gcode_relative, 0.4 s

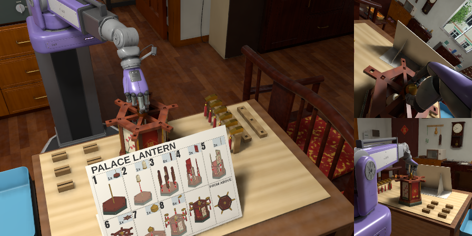R 713 179 1032, 0 1 -100, 100 -9 0, 21, tips 14 28 122, 24 62 123, 5 65 122, -8 28 66, -17 31 57. Base. Camera 1679 -77 1803, -72 28 -64, 37 93 -1

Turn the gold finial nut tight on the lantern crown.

G91 G1 X0.5 Y0.3 Z-0.2 A-0.4 B-0.1 C-11.3 S5.9
M100 (thumb) 1.7 8.0 -6.1
M100 (index) -1.3 -4.3 -2.0
M100 (middle) 0.2 -5.3 -2.4
M100 (ring) 0.1 0.8 -1.8
